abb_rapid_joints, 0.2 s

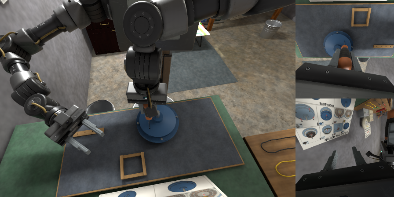R joints 69 58 -83 108 0 12 75, 602 -166 274, 47 88 -6, -88 47 0, 46. L joints 118 -3 -108 94 -69 27 6, 477 -18 240, 0 1 -100, -3 -100 -1, 29. Torso joints 773. Base. Camera 736 9 672, -58 -6 -81, -5 100 -4
T_ROB_R: MoveAbsJ [68.9,58.0,-82.5,107.8,-0.1,12.4,75.4], vmax, fine, tool0;
T_ROB_R: g_MoveTo 46.5;
T_ROB_L: MoveAbsJ [118.3,-3.3,-107.6,93.6,-69.1,27.1,5.8], vmax, fine, tool0;
T_ROB_L: g_MoveTo 28.9;
Set_torso [773.1];
Set_base [0.0,0.0,0.0];

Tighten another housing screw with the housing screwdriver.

T_ROB_R: MoveAbsJ [68.8,57.9,-82.5,107.7,-0.1,12.4,75.3], vmax, fine, tool0;
T_ROB_L: MoveAbsJ [117.8,-4.8,-106.1,93.2,-70.0,26.9,37.6], vmax, fine, tool0;
T_ROB_L: g_MoveTo 0.0;
Set_torso [774.2];
